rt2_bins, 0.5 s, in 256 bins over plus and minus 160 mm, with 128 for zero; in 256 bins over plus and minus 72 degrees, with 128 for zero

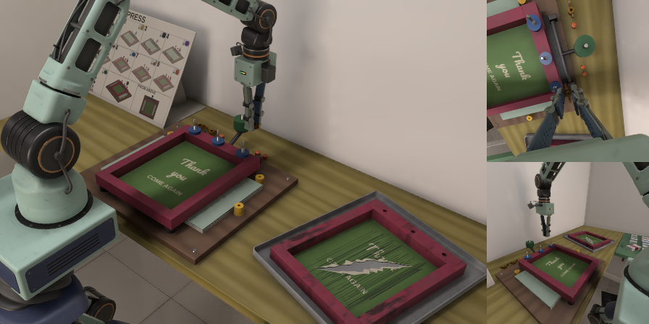R 563 -97 954, 0 0 -100, 100 -2 0, 17. Base. Camera -387 -781 1621, 66 49 -56, 62 -79 3

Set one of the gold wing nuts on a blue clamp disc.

0 101 128 122 128 128 128 239 128 128 128
